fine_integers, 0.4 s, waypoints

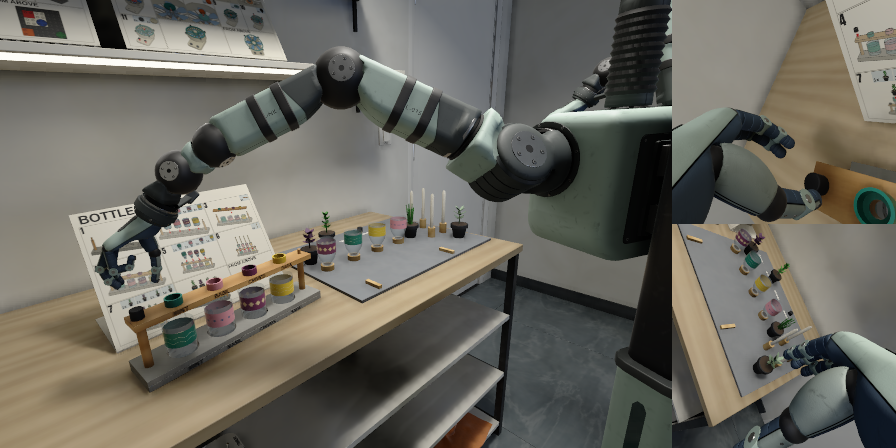R 388 -235 1133, 1 0 -100, 64 76 1, 81, tips 13 -10 103, 18 89 104, 3 90 105, -11 90 102. L 228 818 984, -1 2 -100, -5 -100 -2, 43, tips 13 -11 105, 19 -67 105, 6 -68 106, -9 -33 56. Base. Camera -389 629 1218, 93 -25 -28, -28 -96 -5
38816,-23496,113266,10762,29440,47,8060,1252,-1035,10329,1774,8899,10427,331,8962,10528,-1054,8990,10218,22816,81764,98361,-31188,811,104,4333,1268,-1144,10479,1945,-6716,10542,552,-6757,10558,-860,-3342,5598,0,0,0

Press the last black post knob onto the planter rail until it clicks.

38874,-23515,113228,10767,29448,65,8060,1251,-1032,10330,1776,8897,10428,329,8961,10529,-1056,8988,10219,30537,74038,102251,-30973,4124,78,4423,1274,-1085,10489,1941,-6776,10597,549,-6797,10562,-864,-3350,5599,-3,1,3
